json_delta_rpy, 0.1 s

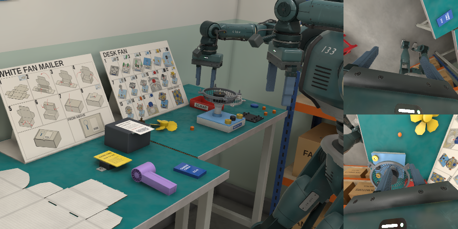R 364 -431 173, -1 -1 -100, 89 -46 -1, 46. L 329 256 345, 0 0 -100, 0 -100 0, 110. Base. Camera 768 1394 679, -15 -93 -33, -99 13 8

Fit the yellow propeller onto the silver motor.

{"right": {"position": {"x": 20.3, "y": 4.1, "z": -13.8}, "rotation": {"roll": 0.0, "pitch": -0.1, "yaw": -0.2}}}
